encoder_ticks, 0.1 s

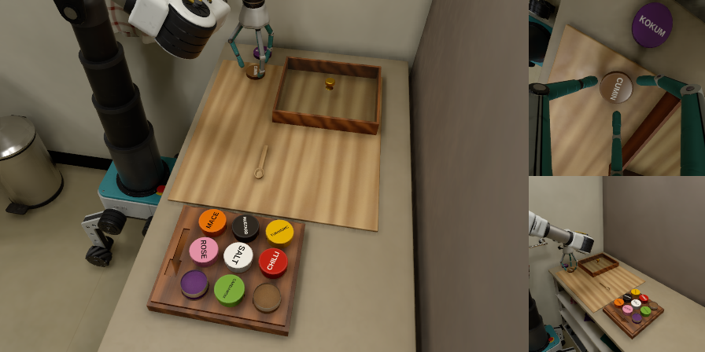R joints 60 8 -99 99 57 -84 97, 412 133 38, 0 0 -100, 100 -2 0, 70, tips 0 -41 200, 36 21 200, -36 20 199. Torso joints 519. Base. Camera 650 -950 870, -12 62 -78, 98 19 -1
2726,2137,923,3177,2702,1097,3152,70,0,-41,200,36,21,200,-36,20,199,519,0,0,2048

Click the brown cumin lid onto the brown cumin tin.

2711,2133,913,3154,2687,1115,3143,70,0,-41,200,36,21,200,-36,20,199,519,0,0,2048
